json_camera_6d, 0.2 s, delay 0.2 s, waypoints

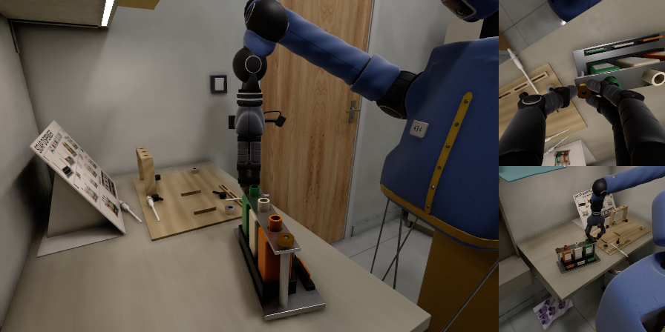R 0 27 672, 0 95 30, -2 30 -95, 14, tips 0 -19 176, 15 17 178, -15 18 178. Base. Camera 401, 0 -95 -31
{"arm": {"position": [0.000, 0.027, 0.672], "rotation": [1.000, 0.012, -0.022, -0.024, 0.303, -0.953], "gripper": 0.014, "thumb": [0.000, -0.019, 0.176], "index": [0.015, 0.017, 0.178], "middle": [-0.015, 0.018, 0.178]}, "base": [0.000, 0.000, 0.000]}

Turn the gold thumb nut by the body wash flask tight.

{"arm": {"position": [0.001, 0.027, 0.671], "rotation": [0.907, 0.127, -0.401, -0.421, 0.272, -0.865], "gripper": 0.000, "thumb": [0.000, -0.010, 0.173], "index": [0.015, 0.012, 0.175], "middle": [-0.015, 0.012, 0.175]}, "base": [0.000, 0.000, -0.001]}
